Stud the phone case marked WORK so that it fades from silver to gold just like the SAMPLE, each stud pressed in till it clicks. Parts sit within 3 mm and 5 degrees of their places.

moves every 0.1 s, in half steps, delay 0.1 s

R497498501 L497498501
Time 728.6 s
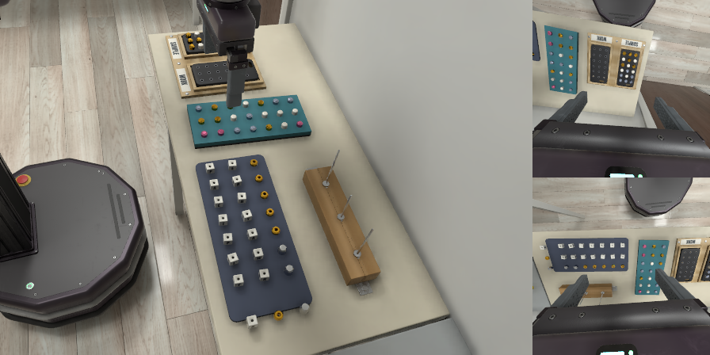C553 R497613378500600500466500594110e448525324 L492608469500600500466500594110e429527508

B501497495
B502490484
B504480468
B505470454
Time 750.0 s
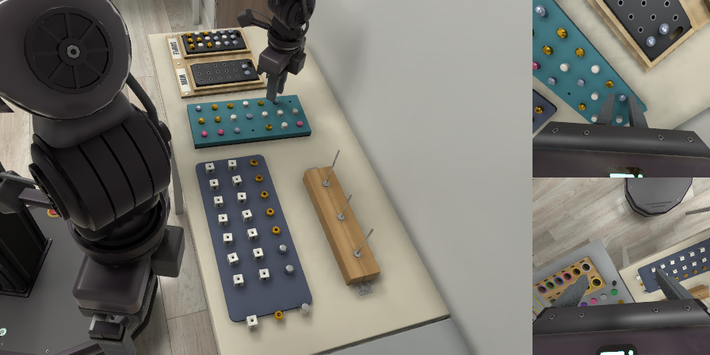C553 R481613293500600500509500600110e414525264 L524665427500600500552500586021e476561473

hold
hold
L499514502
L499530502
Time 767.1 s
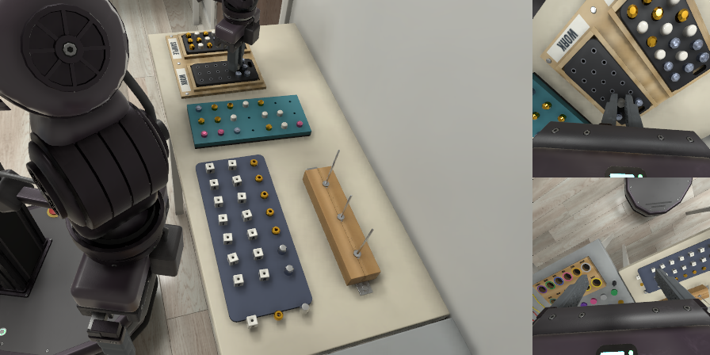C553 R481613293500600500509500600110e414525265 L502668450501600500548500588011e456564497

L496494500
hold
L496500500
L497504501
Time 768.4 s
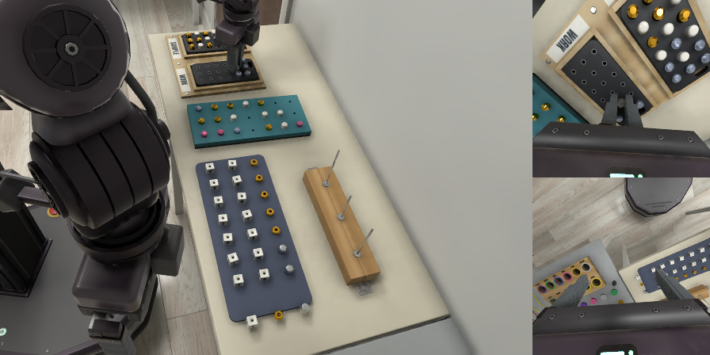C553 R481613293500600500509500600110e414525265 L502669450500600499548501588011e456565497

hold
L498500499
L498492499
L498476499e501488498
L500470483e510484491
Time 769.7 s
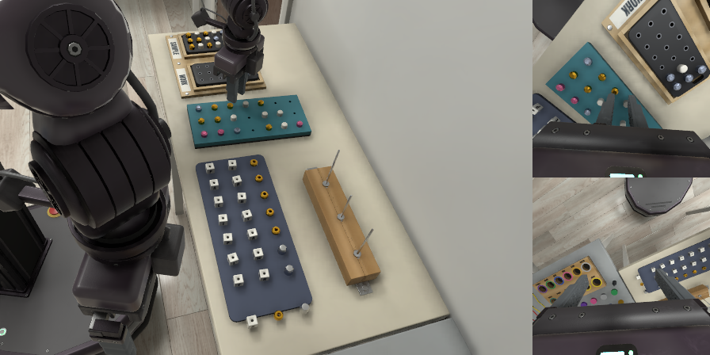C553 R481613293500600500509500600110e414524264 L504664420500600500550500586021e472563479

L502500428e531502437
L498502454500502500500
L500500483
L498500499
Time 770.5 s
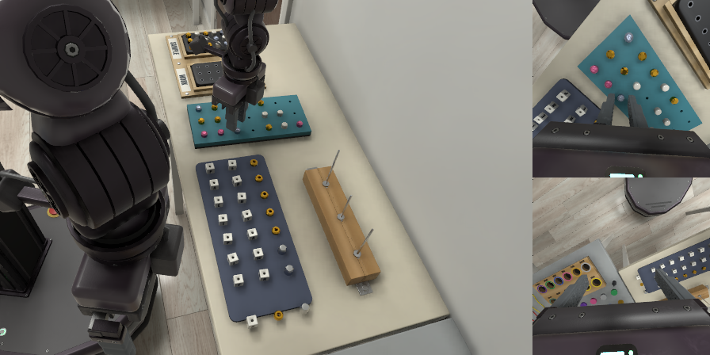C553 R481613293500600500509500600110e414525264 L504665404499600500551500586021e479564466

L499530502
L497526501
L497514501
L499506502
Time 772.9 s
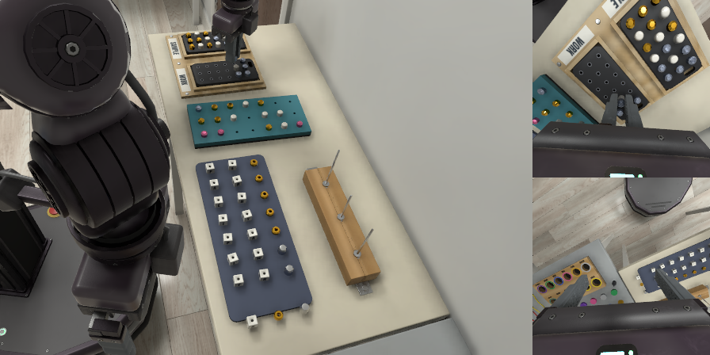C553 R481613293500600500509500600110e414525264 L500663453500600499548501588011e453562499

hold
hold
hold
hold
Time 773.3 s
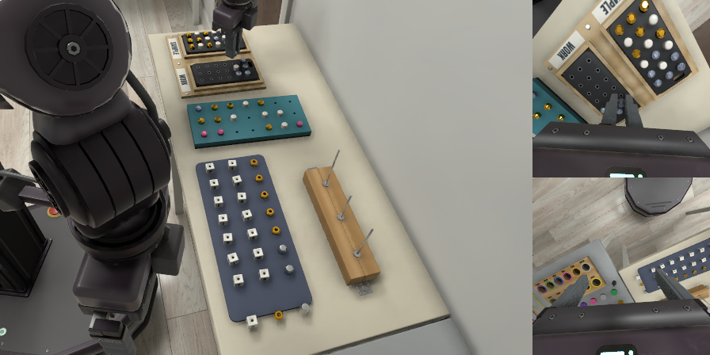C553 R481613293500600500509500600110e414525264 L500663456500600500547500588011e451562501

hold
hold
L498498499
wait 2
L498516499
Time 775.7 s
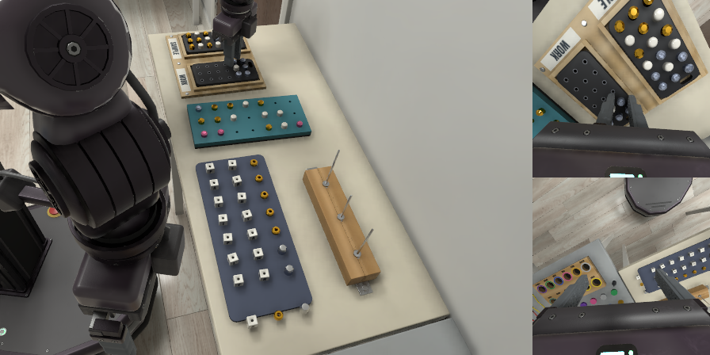C553 R481613293500600500509500600110e414525264 L500667455500600500547500588021e452563500

L541492439500502500500
L550496427
L551496425500502500500e567492432
L551498425500504500500e562496430
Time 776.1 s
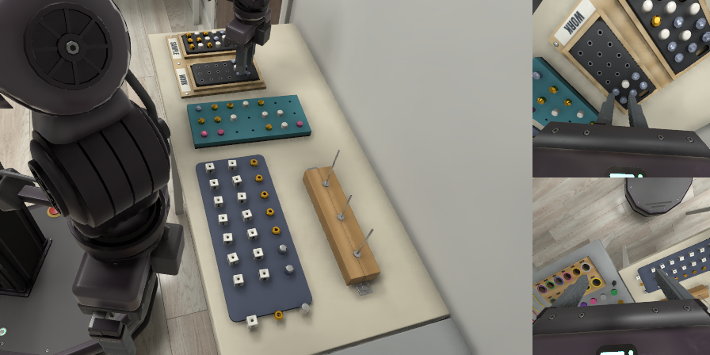C553 R481613293500600500509500600110e414525264 L507664446500600500549500587021e462563491

L551500425e558502424
L551502425501502498500
L548500431499502497500
L537504444498502499500
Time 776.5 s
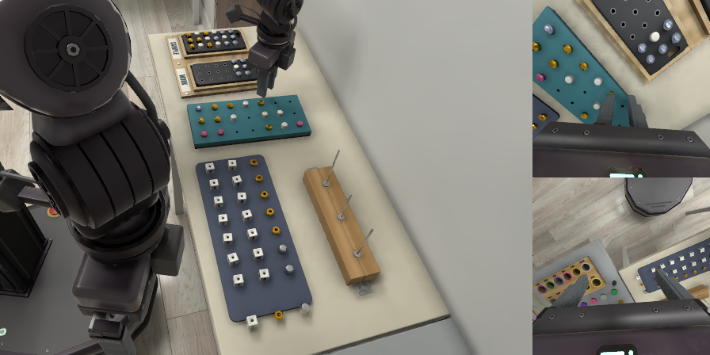C553 R481613293500600500509500600110e414525264 L521664427500600500550500586021e475562475

L525500463
L510500487500502500500
hold
hold
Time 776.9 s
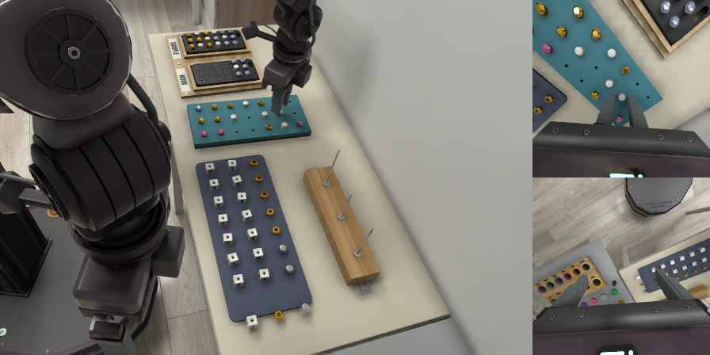C553 R481613293500600500509500600110e414525264 L527665418500600500551500586021e479564466

hold
L497498501
L497502501
L497516501
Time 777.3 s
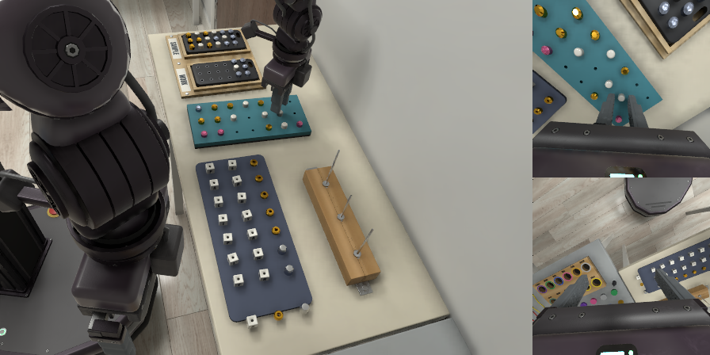C553 R481613293500600500509500600110e414525264 L527665418500600500552500586021e479564466

L497528501
L499526502
L499516504
hold
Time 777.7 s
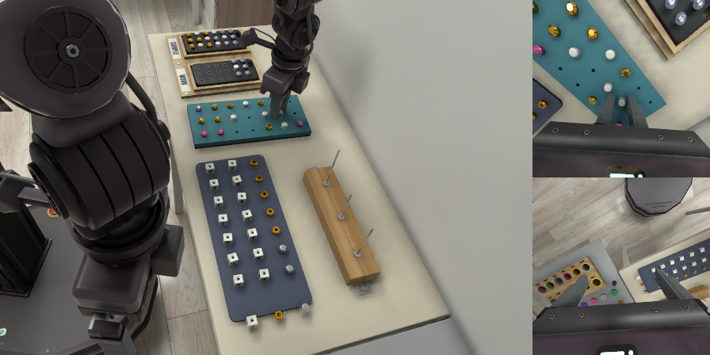C553 R481613293500600500509500600110e414525264 L527670418499600500552500586021e479567465

L497502501501500498479
hold
hold
hold
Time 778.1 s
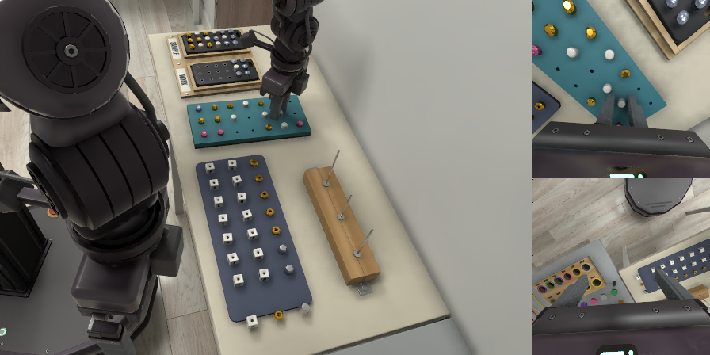C553 R481613293500600500509500600110e414525264 L527670418500600500552500586021e479567465

hold
hold
L499498504
L499484504
L493466506
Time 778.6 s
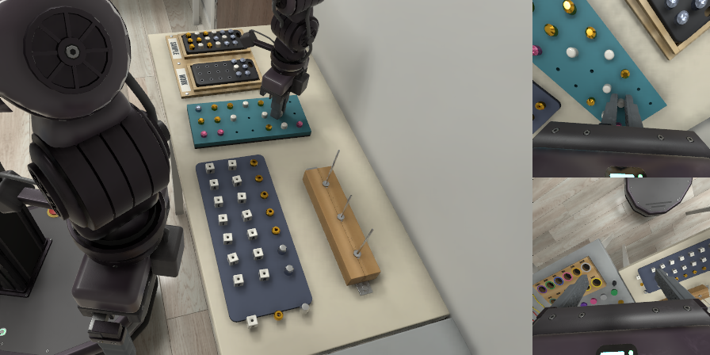C553 R481613293500600500509500600110e414525264 L527670419500600500552500585011e479567465

L472458523500498500500
L446464545e470476559
L431476561497498501500e458478574
L424490567499496502500
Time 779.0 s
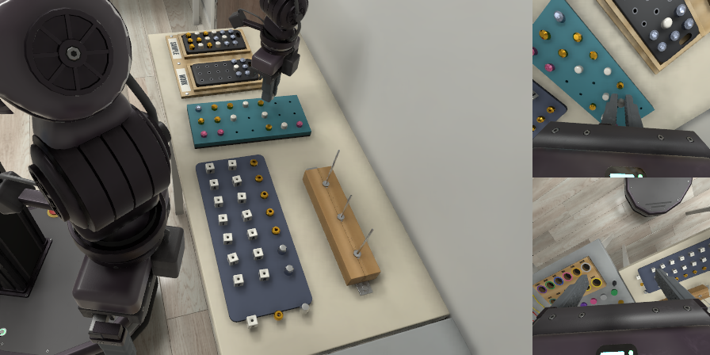C553 R481613293500600500509500600110e414525264 L521663423500600500551499586011e475562474

L424500567
L428504564500498500500
L438504555500496500500
L449504542
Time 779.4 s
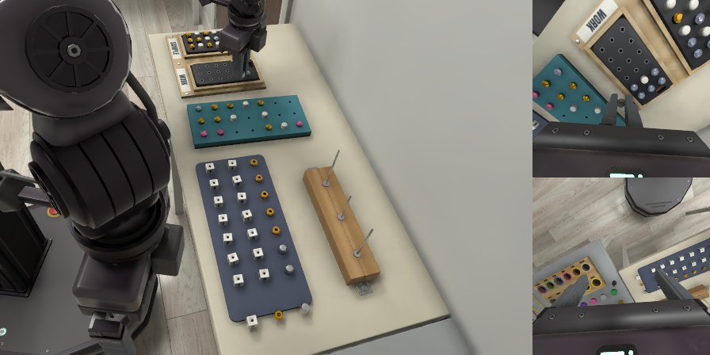C553 R481613293500600500509500600110e414524264 L503662439500600500549500587011e463561490

L470502523
hold
hold
hold
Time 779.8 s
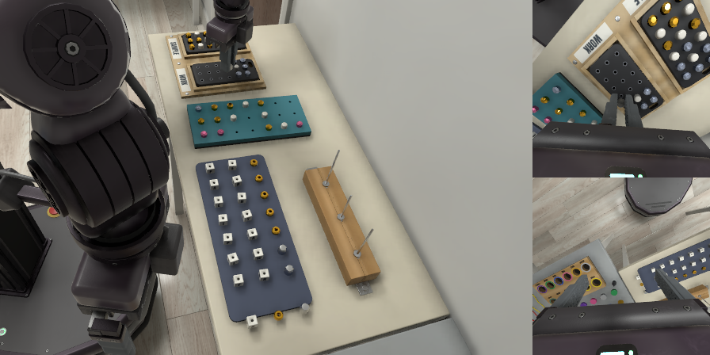C553 R481613293500600500509500600110e414524264 L498663444500600500548500588011e457562496

L500516500
L500530500
L500526500
L497514501
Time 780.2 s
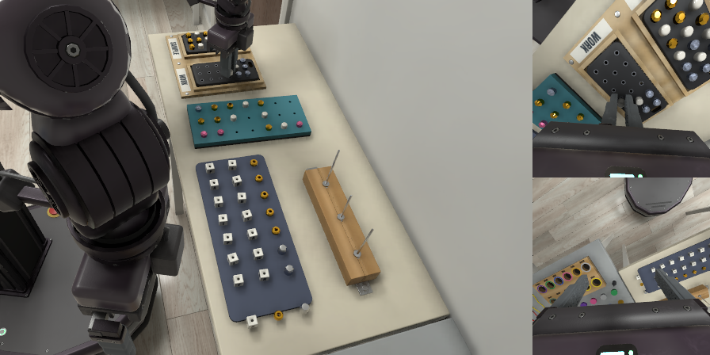C553 R481613293500600500509500600110e414524264 L499667443500600500548500588011e458564495

L497508501
L497506501
hold
hold
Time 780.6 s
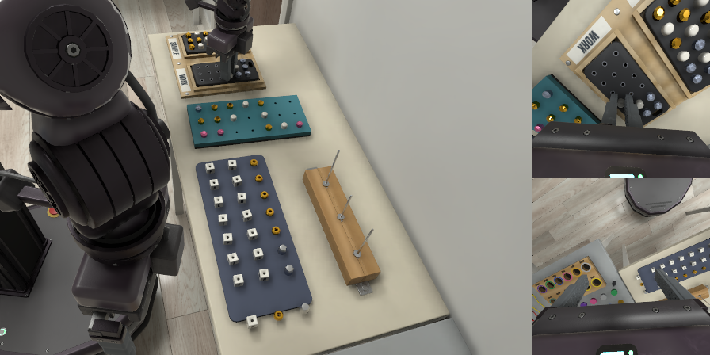C553 R481613293500600500509500600110e414524264 L499669443500600500548500588011e458565495

hold
L498502499500500500510
hold
hold
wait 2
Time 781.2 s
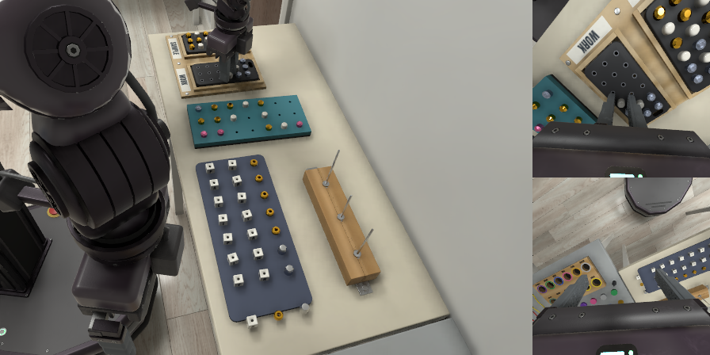C553 R481613293500600500509500600110e414524264 L499669443500600500548500588021e458565495

hold
L497490501
L497474501
L492470488
L478482463e513490488
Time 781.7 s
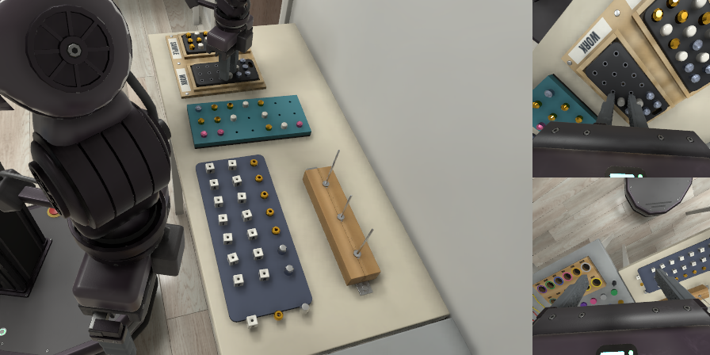C553 R481613293500600500509500600110e414524264 L498668443500600500548500588021e458564495

L465492446500502500500e527490474
L461494435500504500500e531498471
L458498430500504500500
L456502431
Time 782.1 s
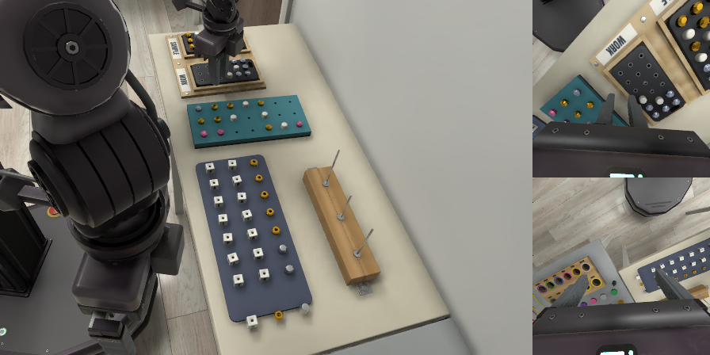C553 R481613293500600500509500600110e414525264 L492664433500600500549500587021e462562492

L462502438500502500500
L466504448500504500500
L479502466
L491502486
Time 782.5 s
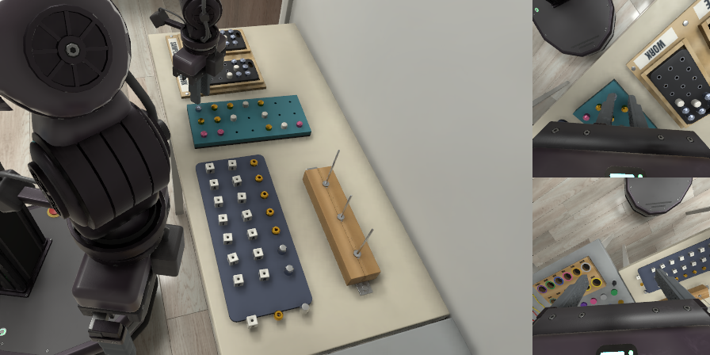C553 R481613293500600500509500600110e414525264 L484665419500600500551500586021e469564484

L496500499
hold
hold
hold
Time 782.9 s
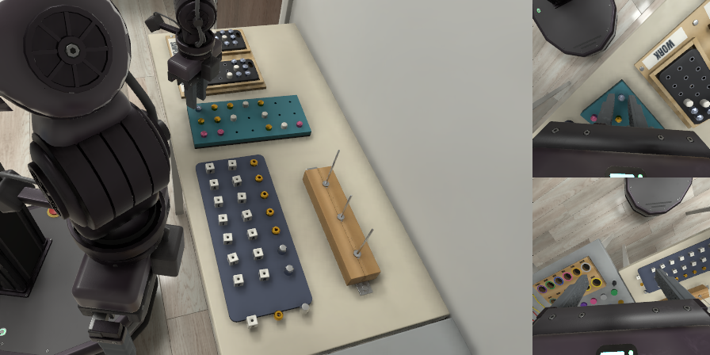C553 R481613293500600500509500600110e414525264 L483665417500600500552500586021e470565482

hold
L499500502
hold
L499500504
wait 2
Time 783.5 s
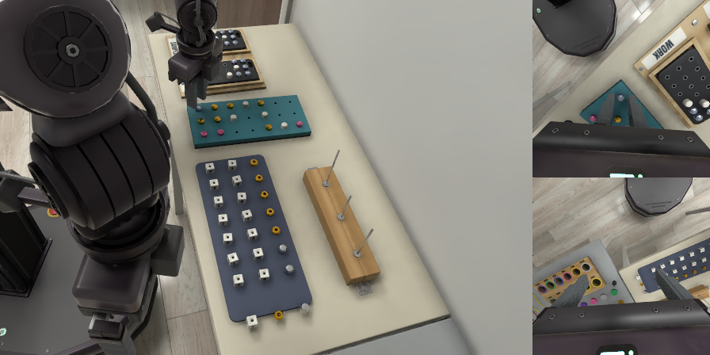C553 R481613293500600500509500600110e414525264 L483665417500600500552500586021e470565483

L498516499
L498530499e510512491
L498526499e507510492
L499514502e506502496
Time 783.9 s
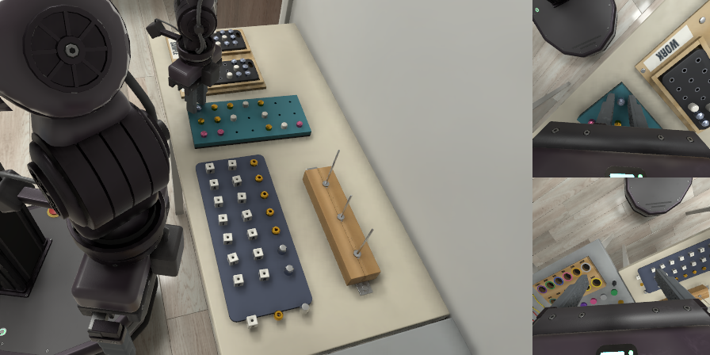C553 R481613293500600500509500600110e414525264 L483669417500600500552500586021e470566482

L497506501e503502499
hold
hold
L497502501500500500479
hold
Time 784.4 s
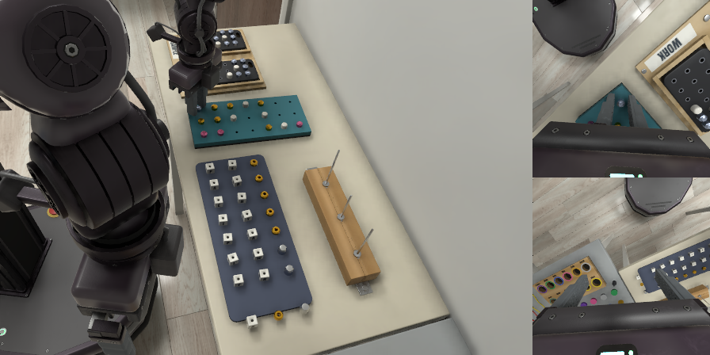C553 R481613293500600500509500600110e414525264 L483670417500600500552500586021e471567481

hold
hold
hold
hold
L497500501
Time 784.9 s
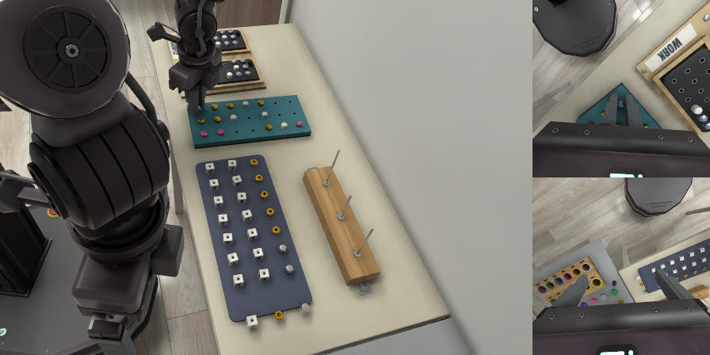C553 R481613293500600500509500600110e414525264 L483670417500600500552500586012e471567481

L497484501
L500466506
L512460530
L522464558500498500500
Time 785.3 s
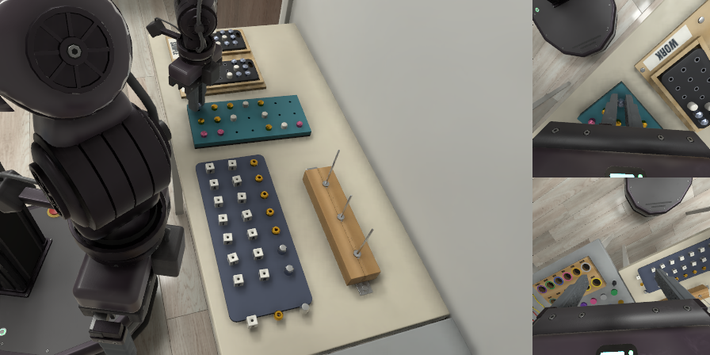C553 R481613293500600500509500600110e414525264 L484667417500600500552500586011e470565482

L529478574
L535490582500496500500e457490543
L535500587e457496539
L536502583500498500500e462498532
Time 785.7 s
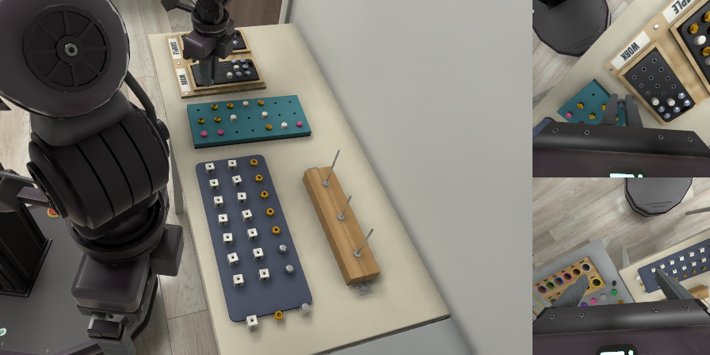C553 R481613293500600500509500600110e414525264 L490662432500600500550500587011e461562493

L528504571500496500500e472500521
L522502554e482500514
L510502530
hold
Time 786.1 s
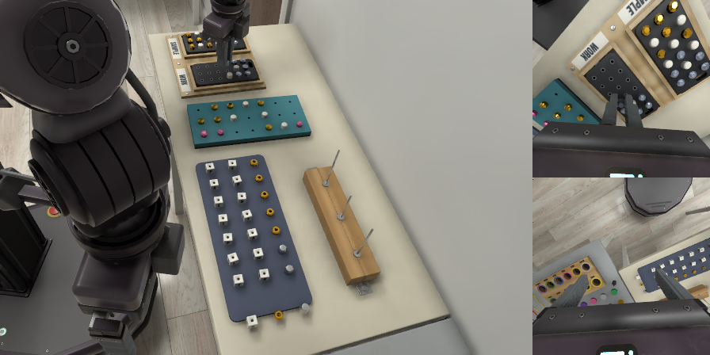C553 R481612293500600500509500600110e414525264 L497663448500600499548501588011e453562499

hold
hold
hold
hold
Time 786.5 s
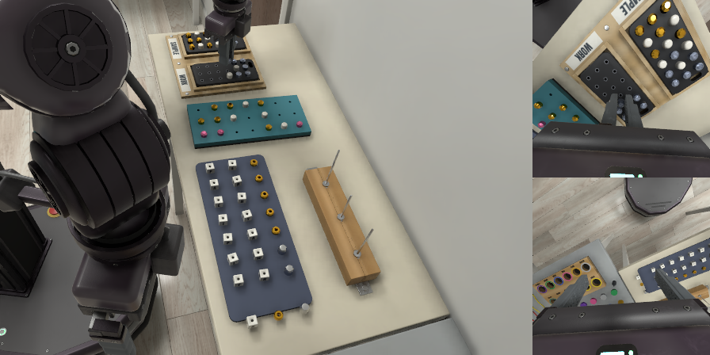C553 R481613293500600500509500600110e414525264 L497663449500600500548500588011e453562499

hold
L498500499
hold
L498498499
L498498499
hold
L498508499
L498524499
L497528501
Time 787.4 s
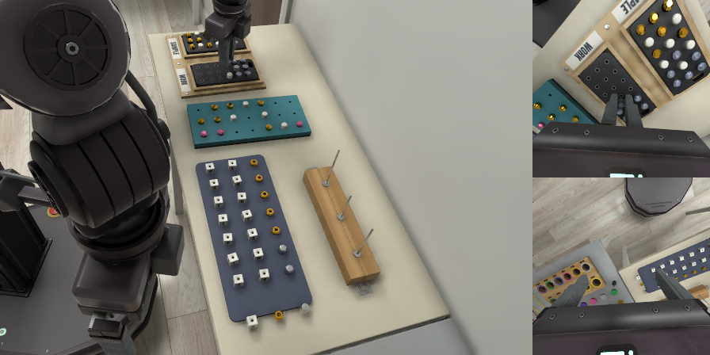C553 R481613293500600500509500600110e414525264 L497664448500600500548500588011e453563499

L497520501
L498510499
L497506501
L498504499
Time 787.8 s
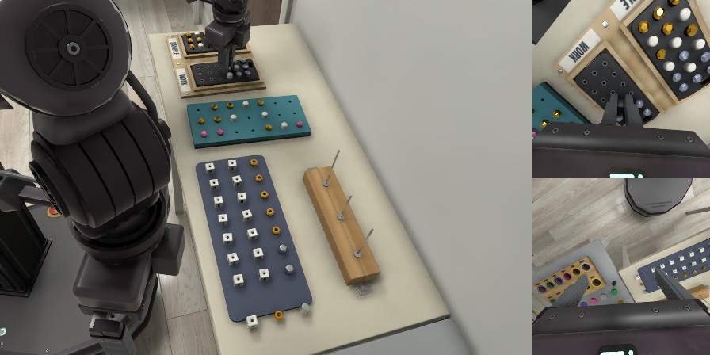C553 R481613293500600500509500600110e414525264 L497668449500600500548500588011e454564498

hold
hold
L498502499500500500510
hold
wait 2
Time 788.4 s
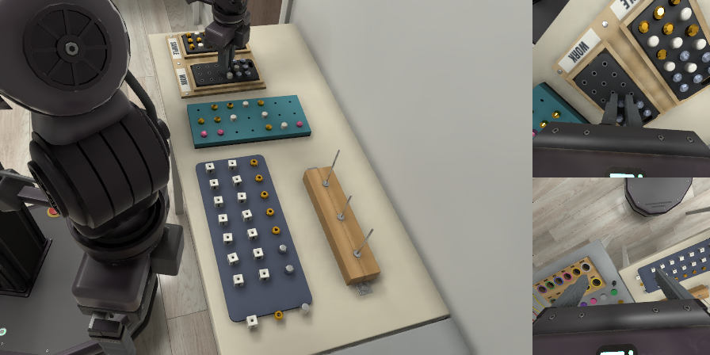C553 R481613293500600500509500600110e414525265 L497669449500600500548500588011e454564498

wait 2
L497496501
L497482501
L501470496
L522476472
